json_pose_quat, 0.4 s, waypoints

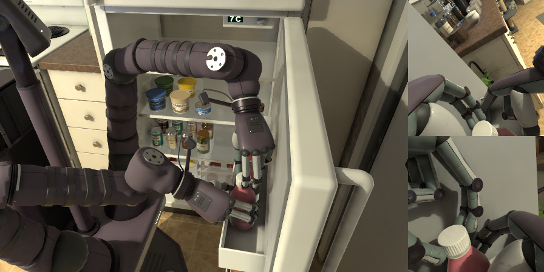R 491 -43 25, 53 58 -62, 74 -67 0, 60, tips 17 2 140, 24 78 140, 6 78 140, -9 37 57, -23 35 52. L 491 -39 97, 2 -7 -100, -36 93 -7, 29, tips 22 -20 139, 23 -66 141, 5 -63 140, -10 -37 58, -23 -36 52. Camera 508 -546 585, -17 79 -59, 98 19 -2
{"right": {"position": [0.491, -0.043, 0.025], "rotation": [0.175, -0.822, -0.365, -0.400], "gripper": 0.060, "thumb": [0.017, 0.002, 0.140], "index": [0.024, 0.078, 0.140], "middle": [0.006, 0.078, 0.140], "ring": [-0.009, 0.037, 0.057], "little": [-0.023, 0.035, 0.052]}, "left": {"position": [0.491, -0.039, 0.097], "rotation": [0.005, -0.184, 0.982, -0.035], "gripper": 0.029, "thumb": [0.022, -0.020, 0.139], "index": [0.023, -0.066, 0.141], "middle": [0.005, -0.063, 0.140], "ring": [-0.010, -0.037, 0.058], "little": [-0.023, -0.036, 0.052]}}

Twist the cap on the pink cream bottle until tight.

{"right": {"rotation": [0.175, -0.820, -0.373, -0.396], "gripper": 0.081, "thumb": [0.016, -0.007, 0.139], "index": [0.024, 0.090, 0.140], "middle": [0.006, 0.090, 0.141], "ring": [-0.009, 0.034, 0.066], "little": [-0.022, 0.032, 0.061]}, "left": {"position": [0.492, -0.039, 0.096], "rotation": [0.005, -0.181, 0.983, -0.035], "gripper": 0.044, "thumb": [0.016, -0.012, 0.139], "index": [0.023, -0.071, 0.141], "middle": [0.005, -0.072, 0.140], "ring": [-0.009, -0.033, 0.068], "little": [-0.022, -0.032, 0.060]}}
